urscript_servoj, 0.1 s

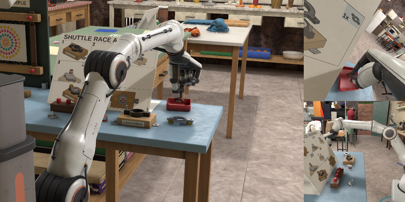R joints -5 30 58 -21 64 -12, 813 70 857, 0 -1 -100, 100 1 0, 0, tips 22 55 176, 23 76 177, 9 64 89, -14 61 80, -31 59 72. Torso joints 187. Base. Camera -699 -724 1334, 82 50 -29, 53 -85 3
servoj([-0.0795, 0.5229, 1.0101, -0.3664, 1.1252, -0.2165])
rq_move(255)
set_thumb([0.022, 0.055, 0.176])
set_index([0.023, 0.076, 0.177])
set_middle([0.009, 0.064, 0.089])
set_ring([-0.014, 0.061, 0.080])
set_little([-0.031, 0.059, 0.072])
set_torso([0.187])
set_base([0.000, 0.000, 0.0000])

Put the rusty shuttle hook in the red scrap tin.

servoj([-0.0791, 0.5150, 1.0544, -0.3541, 1.0813, -0.2007])
set_thumb([0.023, 0.068, 0.171])
set_index([0.026, 0.063, 0.173])
set_ring([-0.015, 0.061, 0.080])
set_little([-0.030, 0.059, 0.073])
